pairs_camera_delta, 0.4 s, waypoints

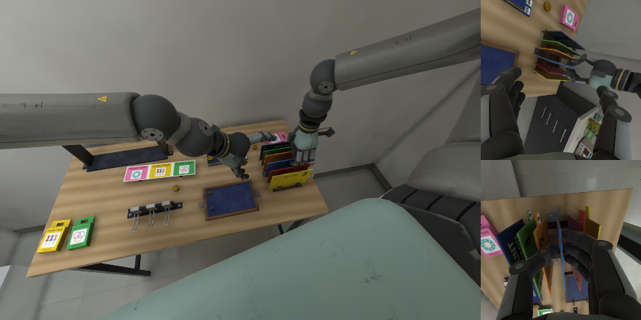R 210 -7 674, 1 63 77, 20 75 -62, 8, tips 0 -14 144, 23 12 146, 0 12 146, -23 12 146. L 45 -15 541, 59 12 80, 62 -70 -35, 121, tips 0 70 146, 23 -69 146, 0 -69 146, -23 -69 146. Base. Head -22 55. Camera 655, 0 -57 -82

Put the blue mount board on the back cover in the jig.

R: position x=+0 y=+3 z=+5 rotation rx=+0.2 ry=-0.1 rz=+0.0 grip=-8 thumb thumb_x=+0 thumb_y=+8 thumb_z=-3 index index_x=+0 index_y=-5 index_z=-2 middle middle_x=+0 middle_y=-5 middle_z=-2 ring ring_x=+0 ring_y=-5 ring_z=-2 | L: position x=+1 y=+1 z=+0 grip=+1 thumb thumb_x=+0 thumb_y=+0 thumb_z=+0 index index_x=+0 index_y=-1 index_z=+1 middle middle_x=+0 middle_y=-1 middle_z=+1 ring ring_x=+0 ring_y=-1 ring_z=+1 | base forward=-1 left=+0 turn_left=+0.0
